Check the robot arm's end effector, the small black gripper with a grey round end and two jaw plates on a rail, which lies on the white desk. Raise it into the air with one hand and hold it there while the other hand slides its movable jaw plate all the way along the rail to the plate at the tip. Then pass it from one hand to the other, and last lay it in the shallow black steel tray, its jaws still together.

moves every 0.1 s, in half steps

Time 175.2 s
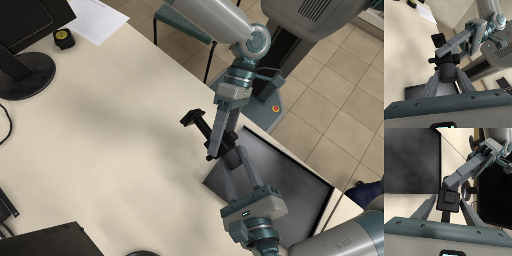C570 R525622279483565426445431452062e468546368 L533621276492545589561432540051e617587252

R502498502500500500460
R502498502500500500490
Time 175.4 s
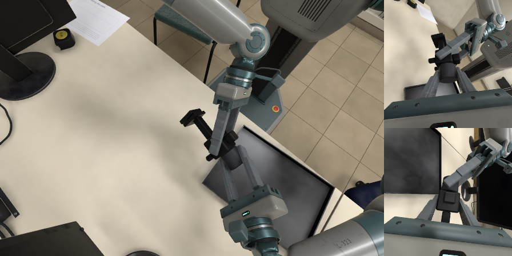C570 R525622279483565426445431452060e468546368 L533621276492545589561432540051e617587252

R502498502500500500490
R500498502500500500490
R499498504
hold
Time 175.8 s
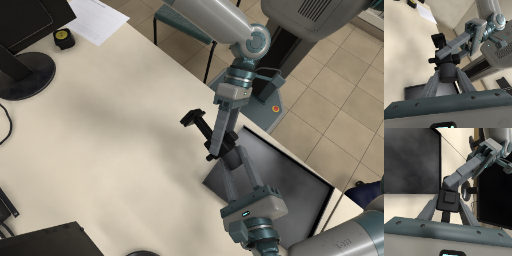C570 R525622279483565426445431452060e468546368 L533621276492545589561432540051e617587252

hold
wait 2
L499496504500500500529
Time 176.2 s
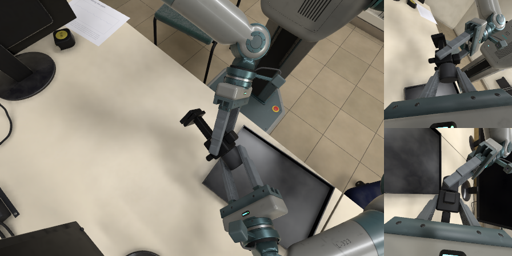C570 R525622279483565426445431452060e468546368 L533621276492545589561432540051e617587252

hold
hold
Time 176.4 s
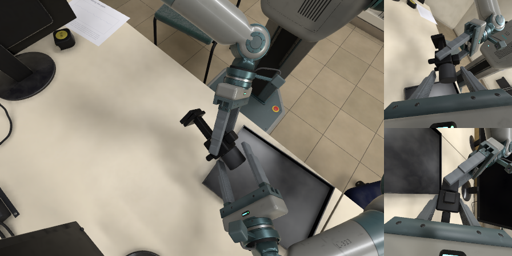C570 R525622279483565426445432452060e468546368 L533620276492545589561432540080e617586252

hold
L504492491
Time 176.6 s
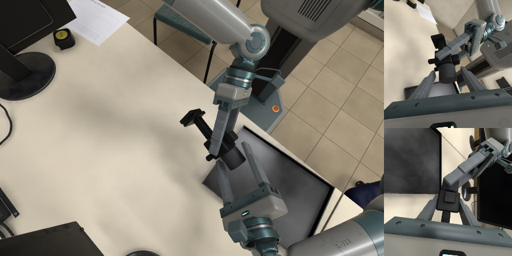C570 R525622279483565426445432452060e468546368 L533621276492545589561432540080e617586252

L505482470
R506496503501504494500 L505470448
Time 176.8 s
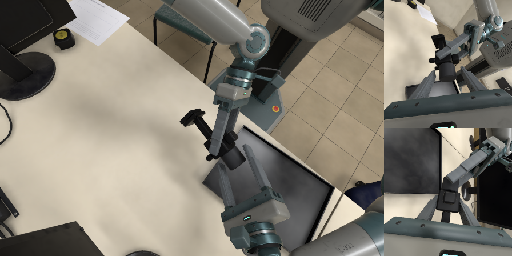C570 R525622279483565426445432452060e468546368 L534619273492545589561432540080e616586252

R511498504505510485500 L508462434
R527500499509516473500 L507462430
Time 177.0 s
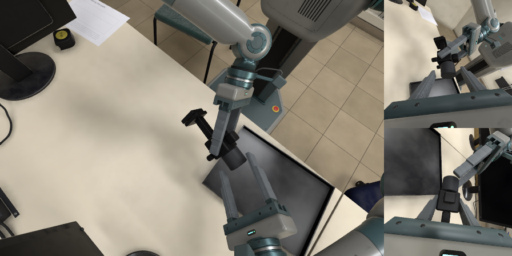C570 R526622279484567428440435453060e468546368 L534616267491544589561432540080e614584252

R545504488510520465500 L508462432e442456508
R555504477510520467500 L506470446e445456510
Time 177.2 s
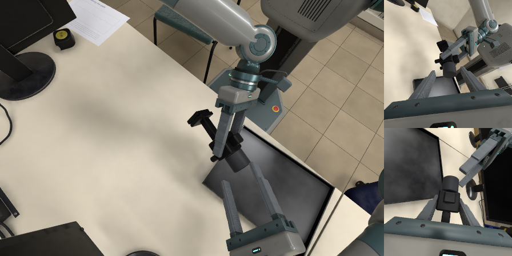C570 R530623278487571431431444455060e469547367 L535613261491544589561432540080e610581252

R553506475509516473500 L505476462e450450507
R545502478506512481500 L504482476e458454507
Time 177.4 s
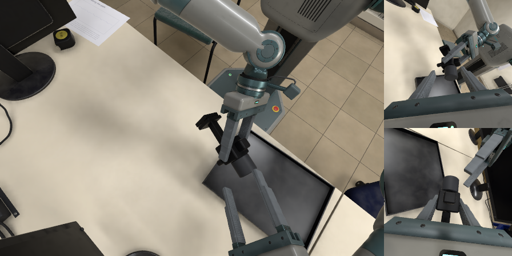C570 R534624275489574434425450457060e472549363 L535612257492544589561431540080e606576253

R540504481505510485500 L502488488500502500500e461450511
R538504482504510487500 L502488490e453448512
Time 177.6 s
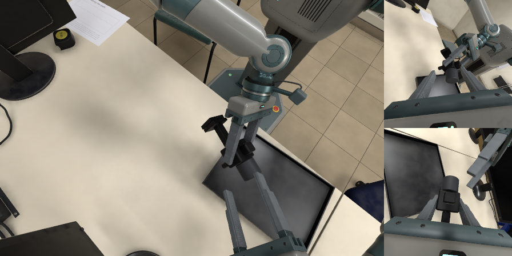C570 R537624273490576435421455459060e474551361 L535611256492544590561431539080e604572253

R545506478505510485500 L503488486498500500500e455448514
R566512463508514477500 L502488488e465464512
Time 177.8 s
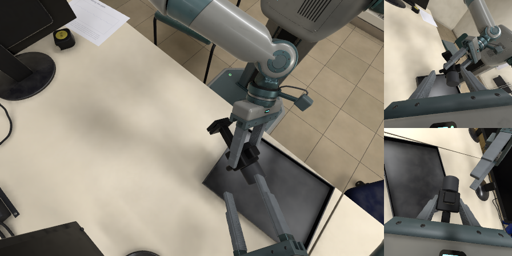C570 R541625271492577437418459460060e476552358 L535610255492544589561431539080e601567254

R584522450510518469500 L503492494
R596532444512522466500
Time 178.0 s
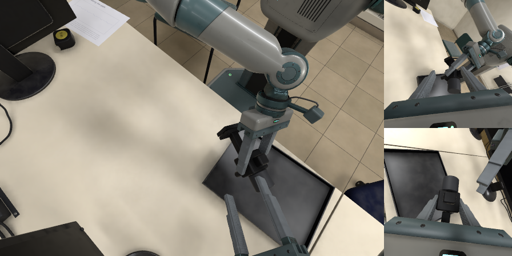C570 R549628266496580440412468464060e481555354 L535609254492545589561432540080e600564254

R593538446511522463500
R580544453510522465500
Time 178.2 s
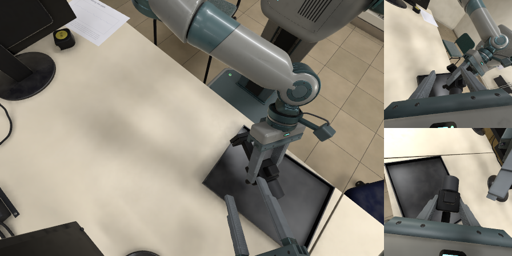C570 R557631261500582443407479469060e487560349 L536610254492544589561432540080e600564254

R563548465510520465500
R547554478510520467500
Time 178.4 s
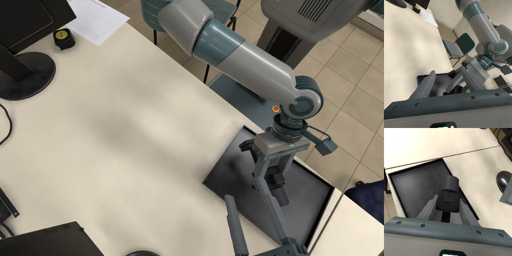C570 R562636258505584446404490474060e491565346 L535610254492545589561432540080e600564254

R531550487507518473500
R515534495505512483500
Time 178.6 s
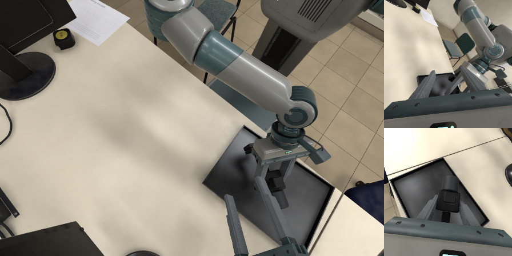C570 R564641257509585448402498480060e492571345 L535610254492545589561432540080e600564254

hold
hold
